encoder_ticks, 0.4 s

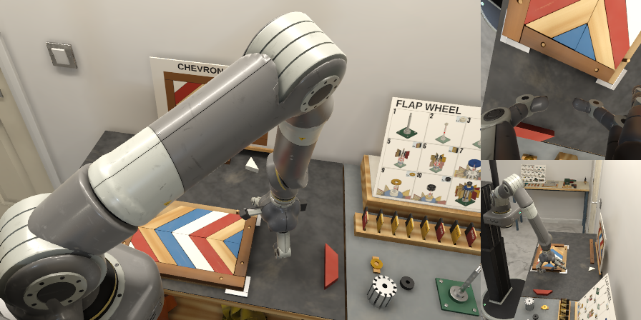R joints 44 55 22 112 -54 23 -24, 505 -191 917, 5 4 -100, 83 55 6, 39, tips 0 -32 158, 30 124 157, 0 30 160, -30 123 158. Torso joints 969. Base. Camera -117 -325 1794, 68 26 -69, 38 -92 3
2548,2675,2295,3323,1435,2304,1772,39,0,-32,158,30,124,157,0,30,160,-30,123,158,969,0,0,2048

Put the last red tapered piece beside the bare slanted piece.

2704,2748,2418,3228,1337,2465,1294,39,0,-33,158,30,124,158,0,30,160,-30,124,158,968,0,0,2048
